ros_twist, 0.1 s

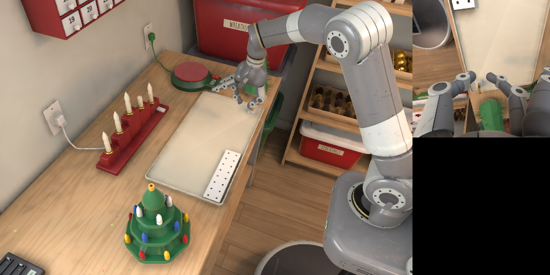R 534 -301 137, 7 -1 -100, 98 -16 7, 21, tips 0 -24 176, 30 125 157, 0 21 178, -30 125 156. Camera 322 626 896, 26 -65 -72, -92 -40 3

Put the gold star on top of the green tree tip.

twist: {linear: {x: -0.024, y: -0.221, z: -0.078}, angular: {x: -0.02, y: 0.02, z: 0.36}}
gripper: {position: 0.022}
thumb: {thumb_x: 0.000, thumb_y: 0.000, thumb_z: 0.000}
index: {index_x: 0.000, index_y: 0.000, index_z: 0.000}
middle: {middle_x: 0.000, middle_y: 0.000, middle_z: 0.000}
ring: {ring_x: 0.000, ring_y: 0.000, ring_z: 0.000}
